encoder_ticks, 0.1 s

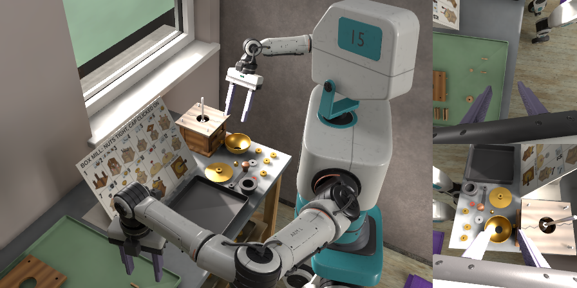R joints 83 87 -84 105 -71 75 -53, 408 -374 155, 12 39 -91, 93 -36 -3, 64. L joints 124 62 -121 91 -75 90 -67, 470 400 227, 0 0 -100, -100 3 0, 64. Torso joints 377. Base. Camera 137 1009 1215, 18 -74 -65, -97 -24 0
2991,3038,1087,3246,1244,2903,1446,64,3458,2752,672,3080,1198,3068,1285,64,377,0,0,2048

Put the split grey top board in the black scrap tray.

2981,2966,1102,3112,1288,2902,1349,64,3458,2752,672,3079,1199,3069,1284,64,377,0,0,2048
